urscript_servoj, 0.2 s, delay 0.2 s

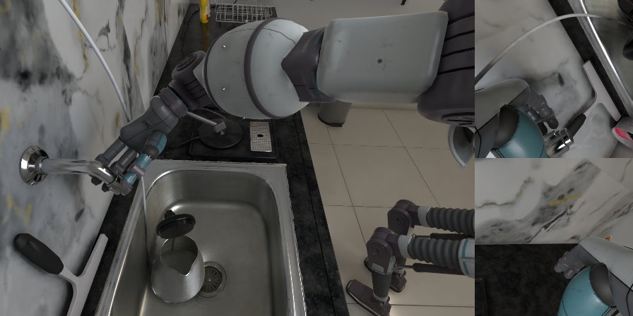R joints 146 10 -82 68 -105 90 -123, 858 118 1278, 0 0 -100, 100 0 0, 119, tips 21 -14 152, 30 130 154, 6 130 155. L joints 17 126 -10 95 57 -72 3, 577 864 1106, -48 86 -17, -79 -34 51, 53, tips 21 -21 153, 30 -94 154, 5 -95 154. Torso joints 349. Camera 201 942 1513, 47 -50 -72, -70 -72 4
servoj([2.5524, 0.1681, -1.4333, 1.1856, -1.8242, 1.5706, -2.1406]) # right
rq_move(0) # right
set_thumb([0.021, -0.014, 0.152]) # right
set_index([0.030, 0.130, 0.154]) # right
set_middle([0.006, 0.130, 0.155]) # right
servoj([0.2893, 2.1936, -0.1696, 1.6664, 0.9888, -1.2610, 0.0467]) # left
rq_move(142) # left
set_thumb([0.021, -0.021, 0.153]) # left
set_index([0.030, -0.094, 0.154]) # left
set_middle([0.005, -0.095, 0.154]) # left
set_torso([0.349])

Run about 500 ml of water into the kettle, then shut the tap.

servoj([2.5513, 0.1691, -1.4333, 1.1846, -1.8241, 1.5695, -2.1422]) # right
servoj([0.2468, 2.2163, -0.1264, 1.6666, 1.0145, -1.2979, 0.0614]) # left
rq_move(140) # left
set_index([0.030, -0.095, 0.154]) # left
